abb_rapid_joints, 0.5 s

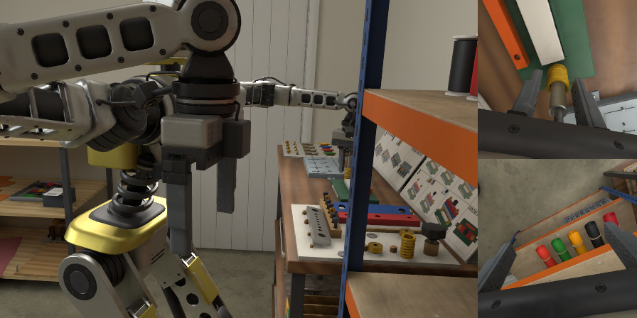R joints 27 103 -7 121 -69 102 -151, 291 -391 221, 0 0 -100, 0 100 0, 110. L joints 56 84 -59 90 -93 88 -101, 382 515 59, 0 0 -100, -97 26 0, 38. Torso joints 342. Base. Camera 464 -788 399, -31 92 -24, 94 33 2
T_ROB_R: MoveAbsJ [27.4,103.2,-6.5,121.0,-68.6,101.7,-150.7], vmax, fine, tool0;
T_ROB_R: g_MoveTo 110.0;
T_ROB_L: MoveAbsJ [56.3,84.5,-58.6,89.6,-93.1,87.8,-100.9], vmax, fine, tool0;
T_ROB_L: g_MoveTo 37.6;
Set_torso [342.5];
Set_base [0.0,0.0,0.0];

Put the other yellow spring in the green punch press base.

T_ROB_L: MoveAbsJ [61.9,84.2,-53.6,89.4,-92.5,98.4,-92.6], vmax, fine, tool0;
Set_base [-0.1,0.0,0.0];
